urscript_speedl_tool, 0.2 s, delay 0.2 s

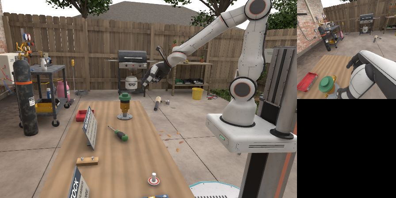R -22 236 1162, -63 76 -16, -16 7 99, 58, tips 21 12 177, 21 121 178, 9 62 105, -14 57 93, -30 55 84. Camera 460, 1 28 96, 100 -4 0

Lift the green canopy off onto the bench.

speedl(in_tool([0.058, 0.016, 0.111, 0.30, 0.09, -0.52]), a=5)
rq_move(145)
set_thumb([0.000, 0.000, 0.000])
set_index([0.000, 0.000, 0.000])
set_middle([0.000, 0.000, 0.000])
set_ring([0.000, 0.000, 0.000])
set_little([0.000, 0.000, 0.000])
